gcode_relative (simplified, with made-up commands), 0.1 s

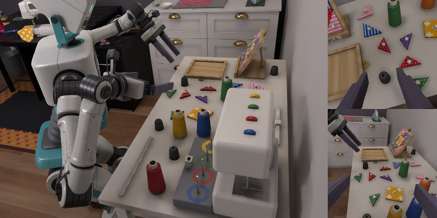R 315 -280 257, 64 66 -40, 69 -72 -7, 128. L 485 93 155, 51 -33 -80, -63 -77 -9, 56. Base. Camera 204 -1098 703, 14 81 -56, 97 -24 -11

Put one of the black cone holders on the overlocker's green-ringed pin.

T2 G91 G1 X8.8 Y-3.1 Z-19.0 A0.3 B2.6 C1.6 S56.3
